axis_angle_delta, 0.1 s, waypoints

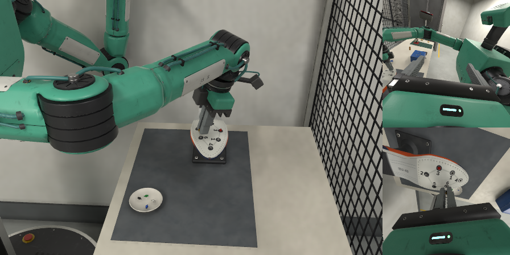R 637 -5 192, -25 3 -97, 40 -91 -13, 6. L 337 249 483, -10 -99 -7, -99 10 11, 110. Camera 669 -768 713, -7 82 -56, 100 7 -1

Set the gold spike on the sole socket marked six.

right position: 0.0 -0.2 0.0; rotation: 0.21 -0.93 -0.30 0.5; gripper: 0.0
left position: 0.0 0.0 0.0; rotation: 0.77 -0.57 -0.27 0.1
